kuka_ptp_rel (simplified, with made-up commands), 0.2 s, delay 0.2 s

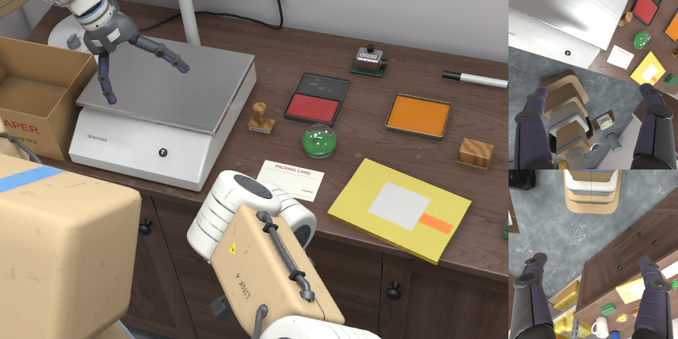R joints 135 -11 -98 92 -69 42 108, 283 20 314, 0 0 -100, 0 100 0, 126, tips 0 -74 146, 0 74 147. L joints 23 112 -25 88 -73 35 -113, 283 599 269, 28 -21 -94, 89 -30 34, 126, tips 0 75 146, 0 -74 147. Torso joints 529. Camera 127 -417 1190, 20 61 -77, 90 -42 -10

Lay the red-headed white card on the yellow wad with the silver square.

R: PTP_REL {A1 -0.05, A2 0.06, A3 0.01, A4 0.10, A5 0.01, A6 -0.08, A7 0.05}
L: PTP_REL {A1 13.46, A2 -6.96, A3 -13.87, A4 -1.57, A5 1.27, A6 -2.59, A7 12.37}
